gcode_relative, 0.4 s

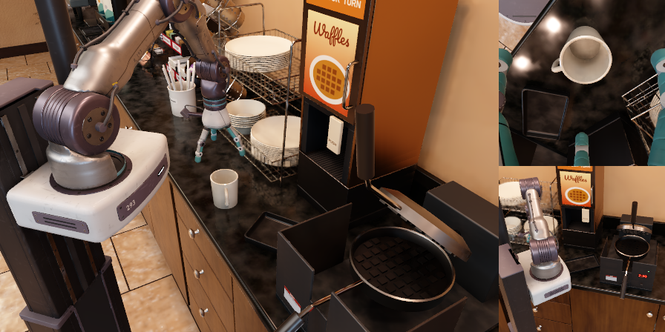R 155 382 184, 0 0 -100, 49 87 0, 119, tips 0 -69 123, 60 34 123, -59 34 123. Camera 516 -496 747, -25 80 -55, 96 29 -2

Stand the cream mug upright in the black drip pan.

G91 G1 X-3.6 Y-2.6 Z-36.3 A-0.2 B0.1 C0.5 S119.3
